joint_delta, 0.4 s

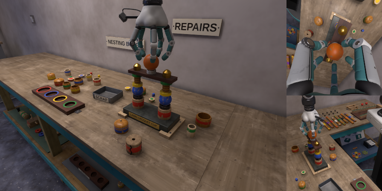R joints 0 25 100 0 55 19, 602 5 264, 0 0 -100, 94 -33 0, 70, tips 0 -43 146, 42 -14 146, 25 35 147, -25 35 147, -41 -13 146. Torso joints 786. Base. Camera 232 -396 387, 57 69 -45, 77 -64 -1

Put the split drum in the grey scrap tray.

R530418576499506428502t500499500i499500500m500500500r500500500l500500500 B500500500
